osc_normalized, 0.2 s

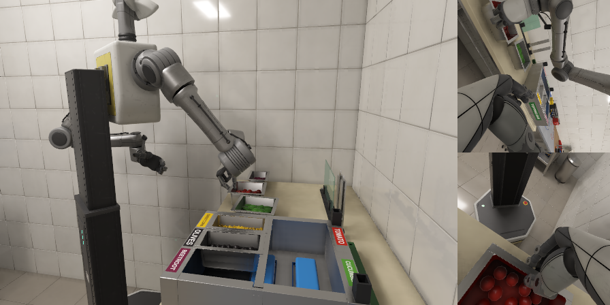R 440 -135 52, 28 -32 -90, -59 69 -43, 0, tips 17 39 133, 27 53 134, 6 55 134, -11 46 60. L 100 -16 214, -55 -80 24, -68 59 43, 104, tips 9 10 133, 25 -112 135, 6 -113 135, -11 -113 131. Base. Camera -319 -1154 490, 58 79 -21, 81 -59 -1

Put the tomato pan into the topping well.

[-0.002, -0.002, 0.065, 0.000, 0.000, 0.000, 1.00, 0.000, 0.000, 0.000, 0.000, 0.000, 0.000, 0.000, 0.000, 0.000, 0.000, 0.009, -0.001, 0.000, 0.000, 0.000, 0.000, 0.000, 0.000, -1.00, 0.000, 0.000, 0.000, 0.000, 0.000, 0.000, 0.000, 0.000, 0.000, 0.000, 0.000, 0.000, 0.000, 0.000, 0.000]
